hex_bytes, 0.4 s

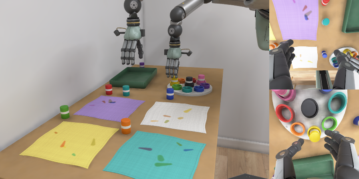R 209 358 1297, 0 100 0, -43 0 -90, 59, tips 0 -39 145, 23 38 147, 0 38 147, -23 38 147. L -8 226 1101, 0 100 0, 44 0 90, 116, tips 0 68 145, 23 -66 147, 0 -66 147, -23 -66 147. Base. Camera 443, -1 33 95, 100 4 0

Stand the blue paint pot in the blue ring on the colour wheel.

7475F857780080080083A80080080080080080080080080080080080061E9388B88008008004C080079C8058008B38028008B38028008B3802800800800
